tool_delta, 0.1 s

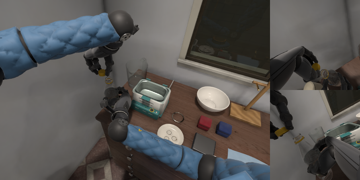R -102 465 418, -64 40 66, 72 0 69, 55, tips 16 10 124, 27 81 125, 6 83 124, -15 79 121. L -124 331 420, -1 100 0, 88 0 -47, 24, tips 18 -28 123, 25 -68 125, 6 -68 124, -14 -43 57. Camera 1360, 0 72 69, 100 0 0

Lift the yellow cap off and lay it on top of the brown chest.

R500500500500500500485t505550483i498471493m500484497r501493499 L492480501499500517485t500488497i500506499m500506498r500500500
